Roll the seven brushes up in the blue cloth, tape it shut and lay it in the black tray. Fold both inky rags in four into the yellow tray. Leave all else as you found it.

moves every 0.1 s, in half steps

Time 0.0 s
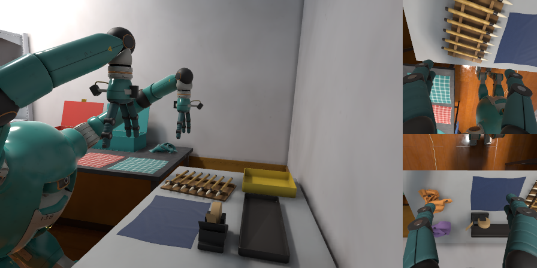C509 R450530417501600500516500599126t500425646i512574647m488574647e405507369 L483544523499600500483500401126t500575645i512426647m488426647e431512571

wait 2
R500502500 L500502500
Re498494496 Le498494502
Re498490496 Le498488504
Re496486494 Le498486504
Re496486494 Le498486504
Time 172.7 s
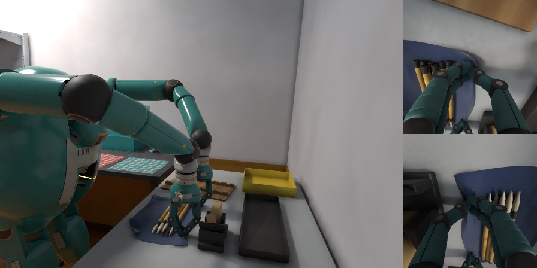C509 R493598425501600500402501519000t500494647i512503648m488505648e446505377 L503599471501600500598499482000t500504646i512497647m488497647e473500527

Rt500523486i500482490m500481490 Lt500479487i500516491m500517491
Rt500524486i500482491m500481490 Lt500479488i500517492m500516492
hold
L500506500i500515492
hold
hold
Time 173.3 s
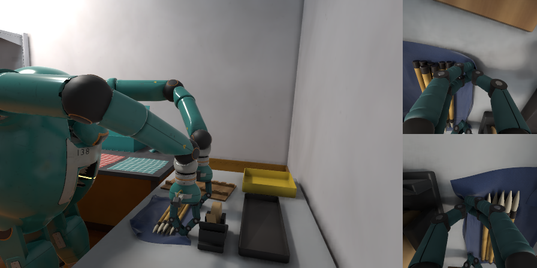C509 R493598425501600500402501519000t500496646i512499645m488503647e446505377 L503600471501600500598499482000t500500644i512499646m488501645e473500527

R500508498
hold
hold
hold
R498506498
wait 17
R498504498 L498502502
R498500500 L498498502
R496494500 L496492500502502502500
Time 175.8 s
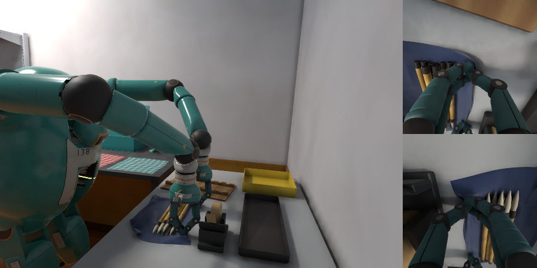C509 R493598425501600500402501519000t500498645i512498645m488501646e446505377 L502599471500600500598500481000t500500644i512499646m488502645e473500527

R494488500500500502500 L494484500
R492484500 L492482500500500500500
R490484502500500500500t500517489m500489494 L490484500
R488486503 L488486501500500498500
R488488503498500498500 L486486503
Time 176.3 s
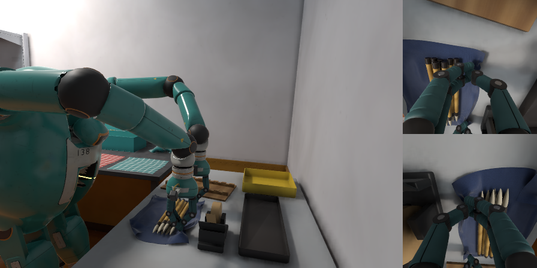C509 R491594425501600500402501519000t500500644i512498645m488496644e445502376 L500594471501600500598499481000t500499644i512500646m488502645e472496528

R486488503 L486486503500500498500t500506502i500496501m500494502
R486488503500500498500 L488488503498500498500
R490490502500500498500 L490490500498500498500t500505501m500495501
R494494502500500498500 L492494500500500498500
R496498500
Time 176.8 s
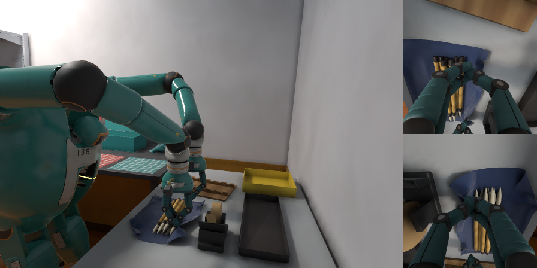C509 R488591426503600499402503519000t500500644i512498645m488496644e444499374 L497592472503600500598497481000t500502644i512497646m488499645e472492530

Lt500502500i500500499
Lt500503500i500499500
hold
Lt500502501i500500501m500497501
Lt500502500
L502502498t500505501i500497501m500493502
L506504498500500502500t500514501i500488501m500485502
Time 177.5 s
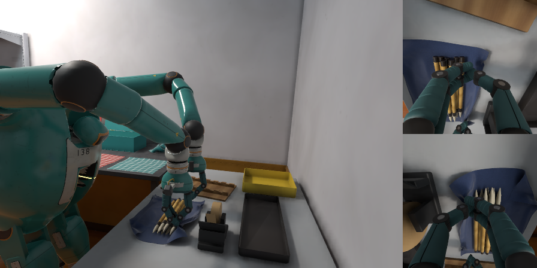C509 R488591426503600499402503519000t500500644i512498645m488496644e444499374 L497592472503600500598497481000t500503643i512498646m488500645e472492530

L512504495t500521502i500480501m500477502
L518506493500500504500t500520502i500481501m500479502
L518506493i500488500
L518508495502500504500t500504500i500495500m500495500
L516510495i500499500
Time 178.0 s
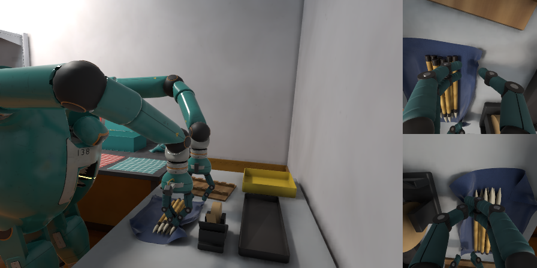C509 R488591426503600499402503519000t500500644i512498645m488496644e444499374 L502593470500600500598500481031t500525645i512477647m488476647e472496528

L510518496t500499500m500501500
L504522498m500501500
L502524500
L500522500
L500518500i500501500
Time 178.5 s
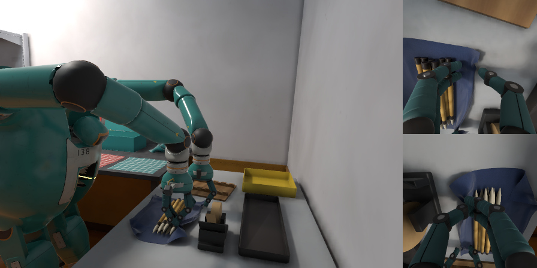C509 R488591426503600499402503519000t500500644i512498645m488496644e444499374 L503598469500600501598501481030t500524645i512477647m488477647e473500526

L500510500t500499501m500501500
Lm500501500
Lt500499500
Lm500501500
hold
Lm500501500
hold
Lm500501500
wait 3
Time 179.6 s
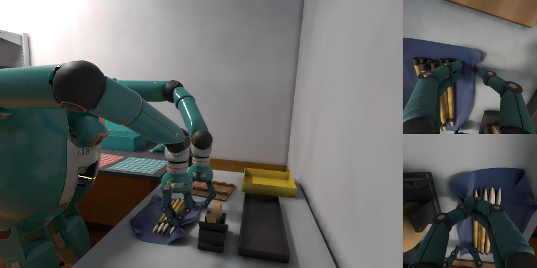C509 R488591426503600499402503519000t500500644i512498645m488496644e444499374 L503599469500600501598501481027t500523645i512479647m488479646e473501525

L502506500
hold
L500506502
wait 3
Li500501500
Lt500495500i500505500m500504500
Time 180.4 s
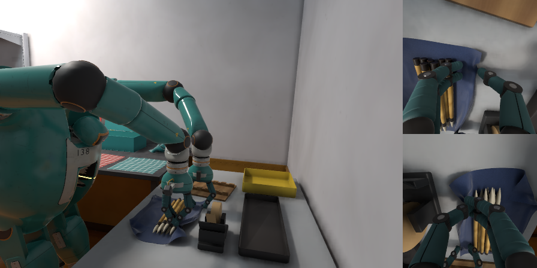C509 R488591426503600499402503519000t500500644i512498645m488496644e444499374 L503599469499600501598501481027t500523645i512479646m488479646e473501525

hold
Lm500504500
L500504500t500495500i500504500m500504500
Lt500495500i500504500
Lt500495500i500504500m500504500
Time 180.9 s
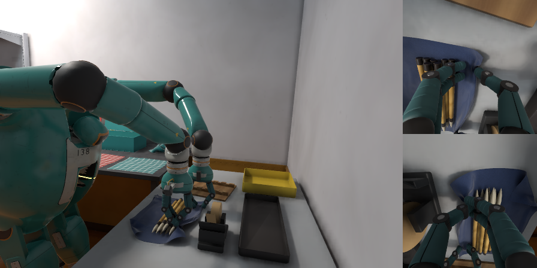C509 R488591426503600499402503519000t500500644i512498645m488496644e444499374 L503599469500600500598500481014t500516645i512485646m488484646e473501525

L500504502t500495500i500504500m500504500
Lt500495500i500504500
L500506502t500495500i500504500m500504500
Lt500495500i500504500m500504500
Lt500495500i500504500
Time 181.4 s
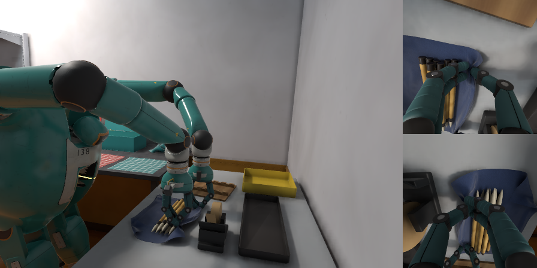C509 R488591426503600499402503519000t500500644i512498645m488496644e444499374 L503599469500600500598500481003t500509645i512491646m488489646e473501525

Lt500495500i500504500m500504500
Lt500495500i500504500m500504500
Lt500495500i500505500m500504500
L498506502t500494499i500501499m500504500
Lt500498499i500501499m500505500
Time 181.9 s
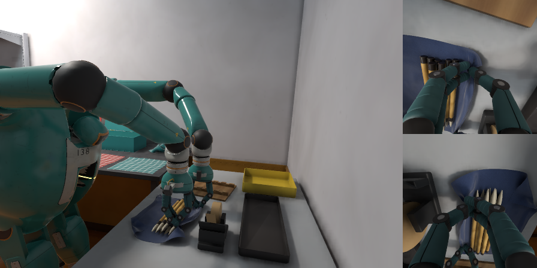C509 R488591426503600499402503519000t500500644i512498645m488496644e444499374 L503599469500600500598500481000t500506647i512492647m488493647e473501525

L498506502m500505500
Lm500506499
Lt500497499m500502499
L500504502t500491496i500505498m500505497
Lt500486493i500509496m500509495
Rt500494502i500506502m500508503 Lt500484492i500510496m500511495
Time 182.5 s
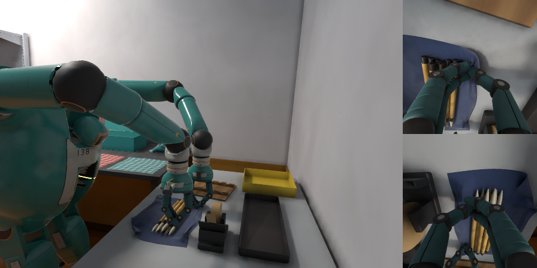C509 R488591426503600499402503519000t500500644i512498645m488496644e444499374 L503599469500600500598500481000t500505646i512493646m488494647e473501525

L500504500i500509496
Ri500505501m500507502 L500506500
hold
Ri500504501m500507502
Rt500495501
hold
Rt500495501
Rt500496501
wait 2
Rt500495500i500504501
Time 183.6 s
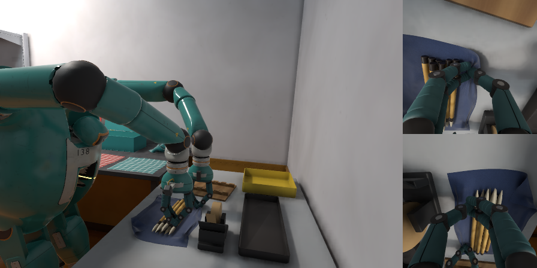C509 R488591426503600499402503519000t500498643i512501645m488498644e444499374 L503599469500600500598500481000t500505645i512494646m488494646e473501525

Rm500508502
hold
Ri500505502
Rt500495501
Ri500506503m500509504
hold
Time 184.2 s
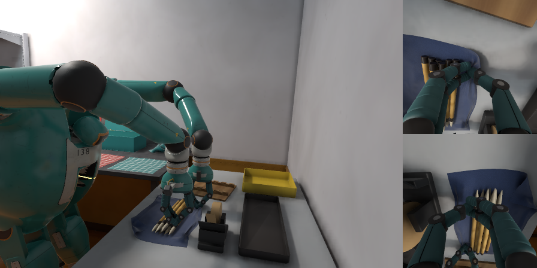C509 R488591426503600499402503519000t500497641i512501644m488498643e444499374 L503599469500600500598500481000t500505645i512494646m488494646e473501525

Rt500494502m500510504
Ri500507503
hold
hold
R506502500
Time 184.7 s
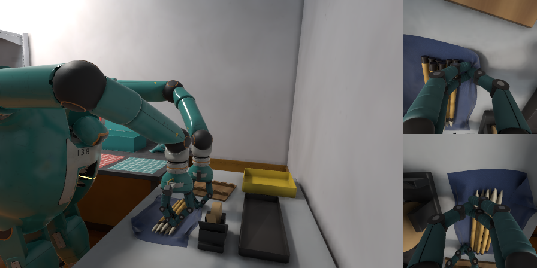C509 R488591426503600499402503519000t500497641i512506647m488498643e444499374 L503599469500600500598500481000t500505645i512494646m488494646e473501525

R510502498t500491502i500506501m500514505
R514502497500500502500t500482503i500512501m500522505
R518504497500500504500t500476503i500516500m500528505
R520506497t500482502
R520506497500500502500t500492501m500509500
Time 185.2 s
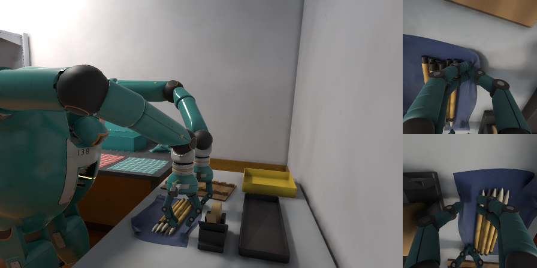C509 R492592425501600499402501519028t500476644i512521647m488522648e445501376 L503599469500600500598500481000t500504645i512494646m488494646e473501525

R516510497t500499501i500502500
R508516498m500499500
R504522500t500502501m500499500
R502524500t500502500m500498499e504510508
R502526498500500502500t500502500i500499499e504510508
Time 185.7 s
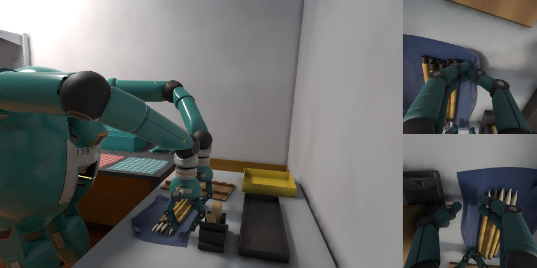C509 R493595425502600499402502519030t500476645i512523647m488524647e446504377 L503599469500600500598500481000t500505645i512494646m488495646e473501525

R504520498
Rt500501500i500499500m500499500
hold
hold
Rt500500501i500499500m500499500
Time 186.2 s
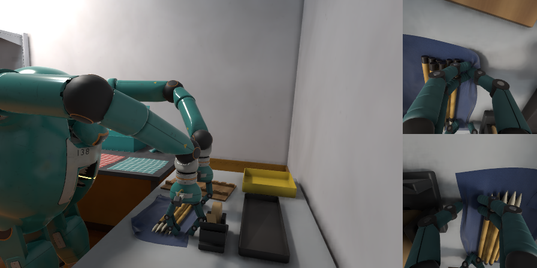C509 R494598425501600499402501519026t500479645i512522647m488522647e447505378 L503599469500600500598500481000t500504645i512494646m488494646e473501525

hold
hold
R500502500
R500504500
R500506500t500499500
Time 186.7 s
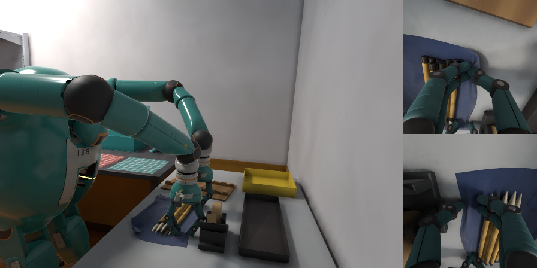C509 R494598425500600500402500519026t500479646i512521647m488521647e447505378 L503599469500600500598500481000t500504645i512494646m488494646e473501525

R502508500
hold
Rt500499500
hold
Rt500498500
hold
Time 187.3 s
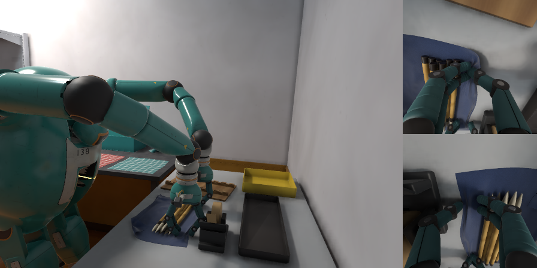C509 R494598425500600500402500519025t500479645i512521646m488521646e447505378 L503599469500600500598500481000t500504645i512494646m488494646e473501525

hold
hold
Rt500502500i500497500m500497500
Rt500504500i500496500m500496500
R502504500t500505500i500496500m500496500
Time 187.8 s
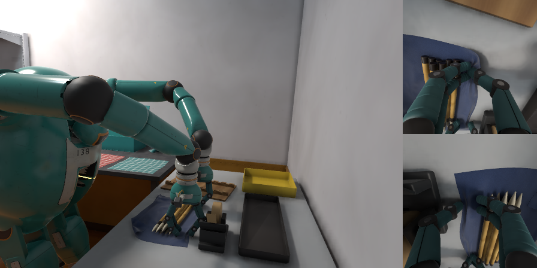C509 R494598425500600500402500519023t500479645i512520646m488520646e447505378 L503599469500600500598500481000t500504645i512494646m488494646e473501525

Rt500505500i500496500m500496500
Rt500505500i500496500m500496500
Rt500505500i500496500m500496500
Rt500505500i500496500m500496500
R498506498t500505500i500496500m500496500
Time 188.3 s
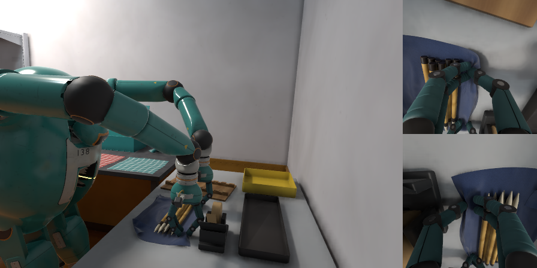C509 R494598425500600500402500519010t500487645i512513646m488514646e447505378 L503599469500600500598500481000t500504645i512494646m488494646e473501525

Rt500505500i500496500m500496500
Rt500505500i500496500m500496500
Rt500504500i500496500m500496500
Rt500504500i500496500m500496500
Rt500504500i500496500m500496500
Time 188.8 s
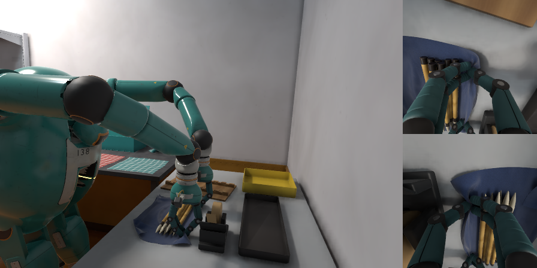C509 R494598425500600500402500519000t500493645i512508646m488508646e447505378 L503599469500600500598500481000t500504645i512494646m488494646e473501525

R500508500t500504500i500496500m500496500
Rt500505500i500495500m500495500
R498506500i500495500m500495500
Rt500501500i500499500m500494500
Rt500505498i500496498m500497498
R500508498t500511495i500492496m500492496
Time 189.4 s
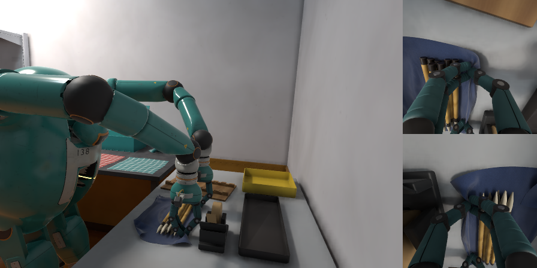C509 R494598425500600500402500519000t500494647i512506648m488506648e447505378 L503599469500600500598500481000t500504645i512494646m488494646e473501525

R500506498t500516492i500488494m500489494
Rt500517491i500486494m500487494
hold
Ri500487494
hold
R500506498
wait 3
R500508498
hold
hold
R498504500 L500502502
R496502500 L498498502
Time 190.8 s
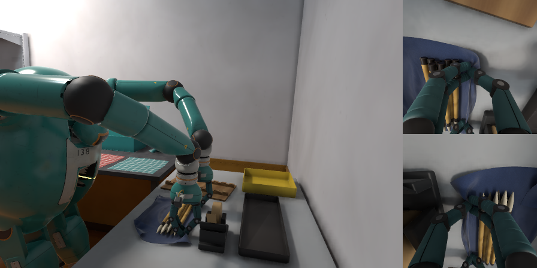C509 R494598425500600500402500519000t500495646i512506647m488506647e447505378 L503599469500600500598500481000t500504645i512494646m488494646e473501525

R494496500 L496492502
R492490500 L496488500
R492486500 L492484500498500498500
R490488500500500498500 L490486502498500498500
R488490501500500496500 L488490503500500498500
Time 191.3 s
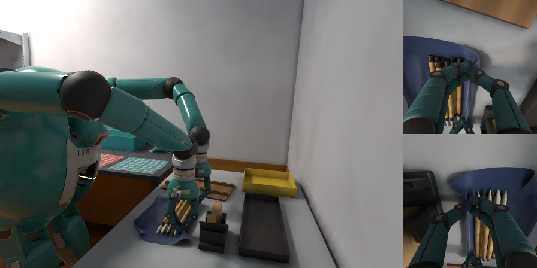C509 R492595425501600500402501519000t500495646i512506647m488506647e446503376 L501596470501600500598499481000t500504645i512494646m488494646e473498527

R488490501 L488490503500500496500
R492492500500500498500 L492492500
R494494502 L494496500
L496500502500500500500
hold
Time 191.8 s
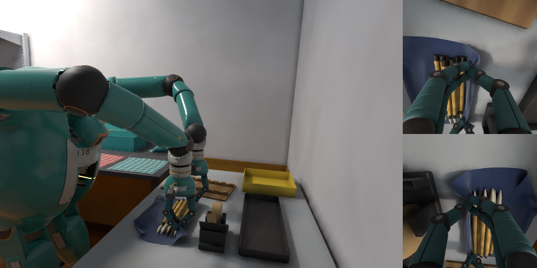C509 R490593425503600499402503519000t500495646i512506647m488505647e445501375 L499594470503600499598497481000t500504645i512494646m488494646e472495529

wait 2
R498500500 L498500500
R496500500500500498500 L496498500
R492498500 L494496500500500498500
R490496500500500498500 L492496500500500496500
R490494500500500498500 L490496502
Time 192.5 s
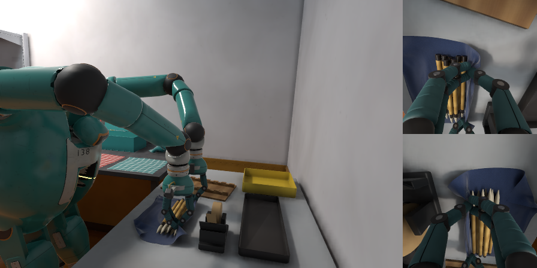C509 R489593426504600499402504519000t500495646i512506647m488505647e444500374 L498593470505600499598495481000t500504645i512494646m488494646e472493529

R492494500500500498500 L490496502500500498500
R492496500498500498500 L490494500
R492494500498500498500 L492492500498500498500
R492494502500500498500 L492492500
R492494502500500498500 L492494500500500498500
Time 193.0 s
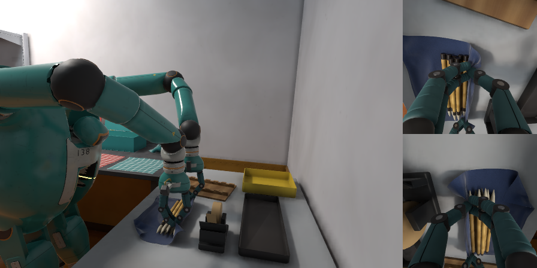C509 R487591426507600499402507519000t500495646i512506647m488505647e444498373 L496591471506600498598494481000t500504645i512494646m488494646e472491531

R492494500 L492494502500500498500
R492492500500500498500 L492494502500500498500
R494494502 L494496502500500498500
R496496500 L496498500
L498498500
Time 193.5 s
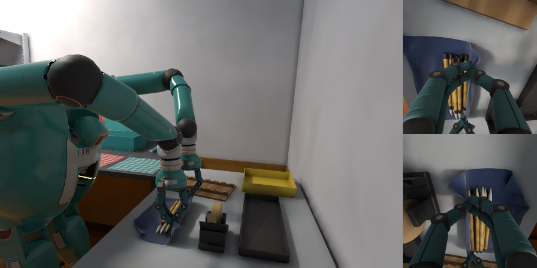C509 R485589426508600499402508519000t500495646i512506647m488505647e443497372 L494590471508600498598492481000t500504645i512494646m488494646e471489531

hold
hold
hold
hold
R498500500500500498500 L498500500
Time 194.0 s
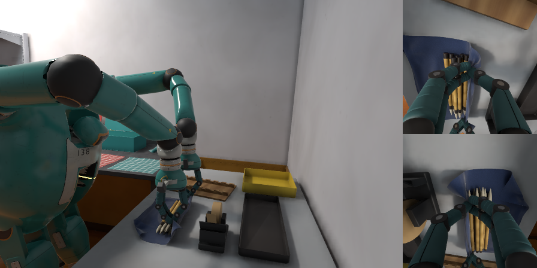C509 R485589426508600499402508519000t500495646i512506647m488505647e443497372 L494590471508600498598492481000t500504645i512494646m488494646e471488531

L496498500500500498500
R496496500500500498500 L494496500
R494494502498500498500 L494496500500500498500
R492494502498500496500 L494496500500500498500
R492496502e498488500 L492494502500500496500
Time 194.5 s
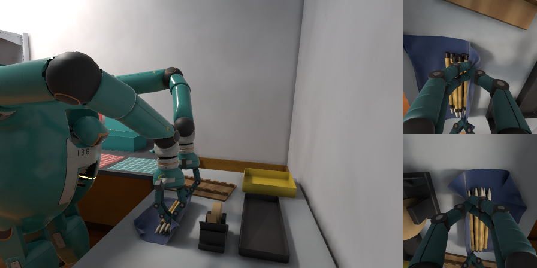C509 R484588427510599498402511519000t500495646i512506647m488505647e442495371 L493589471510600498598490481000t500504645i512494646m488494646e471487531

R492494500500500498500e498488498 L492494502
R492494502500500498500e498490498 L492494500498500498500
R492496500500500498500 L492494500498500498500
R494494500500500496500 L494492500500500496500
R496496500 L494496500
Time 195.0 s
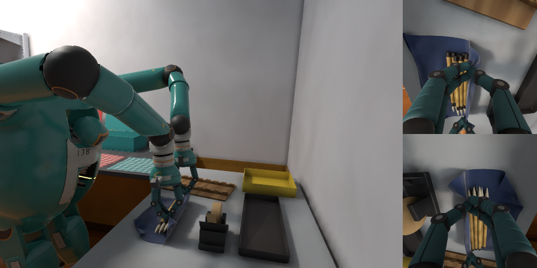C509 R482587427513599498403513519000t500495646i512506647m488505647e442493371 L491587472513599497597487481000t500504645i512494646m488494646e470484532

R496496500 L496498500
hold
hold
hold
hold
